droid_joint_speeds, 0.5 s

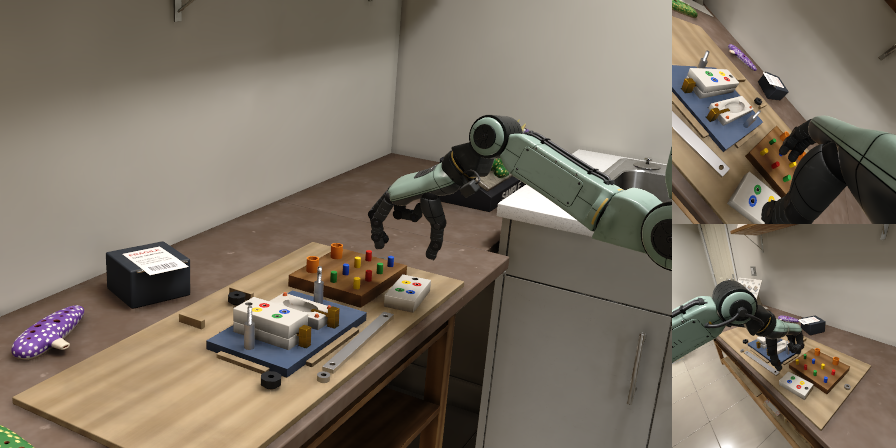R joints -5 -4 112 10 -67 -26, 553 88 933, 14 -8 -99, 87 48 8, 74, tips 19 9 148, 31 102 150, 8 102 149, -14 49 80. Torso joints 775. Base. Camera -459 1140 1477, 71 -62 -33, -64 -76 5

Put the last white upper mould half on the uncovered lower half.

[0.00, 0.00, 0.00, 0.00, 0.00, 0.00, 0.35, 0.000, 0.000, 0.000, 0.000, 0.000, 0.000, 0.000, 0.000, 0.000, 0.000, 0.000, 0.000, -0.091, 0.000, 0.000, 0.000]
